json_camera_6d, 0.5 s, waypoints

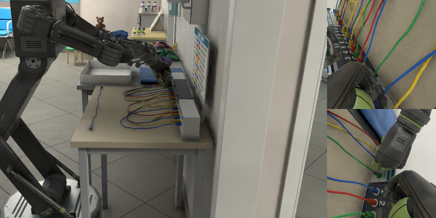R 6 -128 1827, 41 89 17, 30 -31 90, 6, tips 17 32 106, 18 62 108, 7 43 74, -10 40 66, -21 39 59. L 26 -122 1974, 55 69 46, -3 -53 85, 0, tips 19 -36 107, 19 -54 108, 7 -45 63, -11 -42 56, -22 -41 51. Base. Camera 597, 3 -94 -34
{"right": {"position": [0.006, -0.128, 1.827], "rotation": [-0.860, 0.324, 0.395, 0.299, -0.309, 0.903], "gripper": 0.006, "thumb": [0.017, 0.032, 0.106], "index": [0.018, 0.062, 0.108], "middle": [0.007, 0.043, 0.074], "ring": [-0.010, 0.040, 0.066], "little": [-0.021, 0.039, 0.059]}, "left": {"position": [0.026, -0.122, 1.974], "rotation": [-0.832, 0.484, 0.273, -0.033, -0.533, 0.846], "gripper": 0.000, "thumb": [0.019, -0.036, 0.107], "index": [0.019, -0.054, 0.108], "middle": [0.007, -0.045, 0.063], "ring": [-0.011, -0.042, 0.056], "little": [-0.022, -0.041, 0.051]}, "base": [0.000, 0.000, 0.000]}

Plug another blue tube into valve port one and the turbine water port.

{"right": {"position": [0.005, -0.128, 1.827], "rotation": [-0.858, 0.334, 0.390, 0.292, -0.307, 0.906], "gripper": 0.006, "thumb": [0.017, 0.032, 0.106], "index": [0.018, 0.062, 0.108], "middle": [0.007, 0.043, 0.073], "ring": [-0.010, 0.041, 0.066], "little": [-0.021, 0.040, 0.058]}, "left": {"position": [0.021, -0.122, 1.973], "rotation": [-0.834, 0.481, 0.272, -0.034, -0.536, 0.843], "gripper": 0.000, "thumb": [0.018, -0.045, 0.102], "index": [0.020, -0.046, 0.103], "middle": [0.007, -0.045, 0.063], "ring": [-0.011, -0.043, 0.056], "little": [-0.021, -0.042, 0.052]}, "base": [0.000, 0.000, 0.000]}
